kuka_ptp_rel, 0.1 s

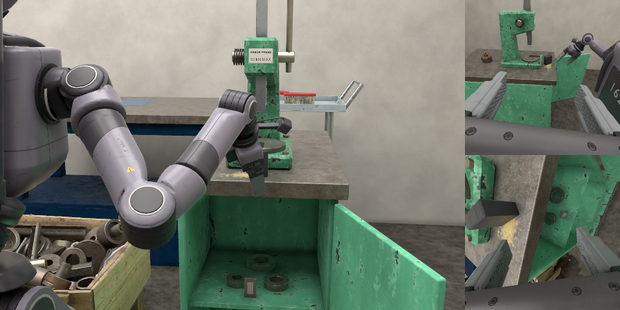R joints -49 29 80 131 -102 85 46, 210 -546 832, 60 -8 -80, -75 -41 -52, 90. L joints 59 32 -16 125 -74 71 -14, 332 64 1114, 4 -98 -20, -99 -1 -16, 94. Torso joints 243. Camera -837 -627 1121, 97 11 -23, 11 -99 0

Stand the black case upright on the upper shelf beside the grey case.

R: PTP_REL {A1 0.45, A2 2.39, A3 -0.85, A4 1.72, A5 -2.71, A6 0.91, A7 0.37}
L: PTP_REL {A1 -0.06, A2 0.01, A3 0.00, A4 0.01, A5 -0.01, A6 -0.01, A7 -0.04}
